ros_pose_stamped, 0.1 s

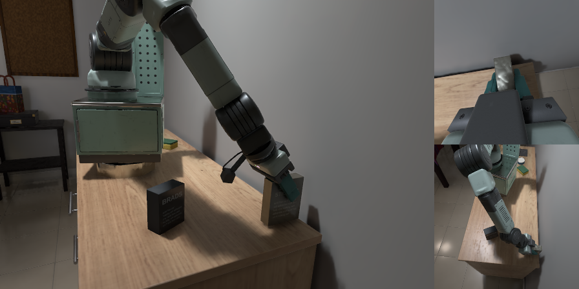R 393 415 78, -18 59 -79, 95 30 0, 33. Camera 949 155 335, -95 16 -25, 16 99 4
pose: {position: {x: 0.3932, y: 0.4154, z: 0.0783}, orientation: {x: -0.559, y: -0.763, z: -0.193, w: 0.262}}
gripper: {position: 0.0333}

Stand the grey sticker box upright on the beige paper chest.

pose: {position: {x: 0.3928, y: 0.4164, z: 0.0743}, orientation: {x: -0.559, y: -0.763, z: -0.193, w: 0.262}}
gripper: {position: 0.0320}
